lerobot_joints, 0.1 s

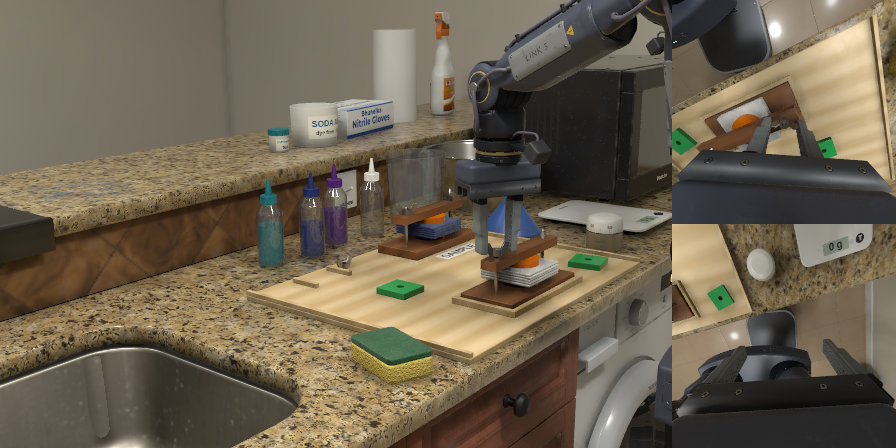R joints -29 0 3 106 -17 86 35, 314 -139 1125, 0 0 -100, 0 -100 0, 110. L joints -2 3 -5 113 -22 64 168, 360 286 1013, 0 0 -100, 31 95 0, 36. Torso joints 504. Base. Camera -446 1192 1347, 77 -59 -24, -61 -79 -2
{"right_j1.pos": -29.1, "right_j2.pos": -0.3, "right_j3.pos": 2.9, "right_j4.pos": 105.8, "right_j5.pos": -16.9, "right_j6.pos": 85.7, "right_j7.pos": 35.0, "right_grip.pos": 100, "left_j1.pos": -1.6, "left_j2.pos": 3.1, "left_j3.pos": -4.9, "left_j4.pos": 113.0, "left_j5.pos": -22.1, "left_j6.pos": 64.1, "left_j7.pos": 168.3, "left_grip.pos": 33, "t1.pos": 504.0, "forward.pos": 0.0, "left.pos": 0.0, "turn_left.pos": 0.0}

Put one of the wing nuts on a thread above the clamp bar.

{"right_j1.pos": -29.1, "right_j2.pos": -0.3, "right_j3.pos": 3.0, "right_j4.pos": 105.8, "right_j5.pos": -16.9, "right_j6.pos": 85.8, "right_j7.pos": 35.0, "right_grip.pos": 100, "left_j1.pos": -1.5, "left_j2.pos": 3.1, "left_j3.pos": -5.0, "left_j4.pos": 113.2, "left_j5.pos": -22.1, "left_j6.pos": 63.9, "left_j7.pos": 167.2, "left_grip.pos": 24, "t1.pos": 503.9, "forward.pos": -0.3, "left.pos": 0.1, "turn_left.pos": 0.0}
